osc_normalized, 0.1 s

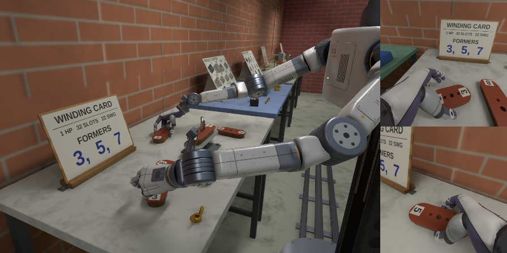R 806 -190 20, 19 47 -86, 97 -21 10, 53, tips 15 12 124, 24 84 125, 6 78 125, -10 40 59, -21 39 53. L 745 323 57, 10 -64 -76, -99 -2 -11, 83, tips 15 2 124, 24 -96 125, 6 -95 125, -10 -40 66, -22 -39 60. Base. Camera 616 943 449, 5 -94 -33, -100 -5 0

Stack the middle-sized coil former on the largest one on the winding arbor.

[0.000, 0.000, 0.031, 0.000, 0.000, 0.000, 0.20, 0.000, 0.000, 0.000, 0.000, 0.000, 0.000, 0.000, 0.000, 0.000, 0.000, 0.000, 0.000, 0.000, 0.000, 0.000, 0.000, 0.000, 0.000, 0.000, 0.000, 0.000, -0.73, 0.000, 0.000, 0.000, 0.000, 0.000, 0.000, 0.000, 0.000, 0.000, 0.000, 0.000, 0.000, 0.000, 0.000, 0.000, 0.000, 0.000, 0.000]
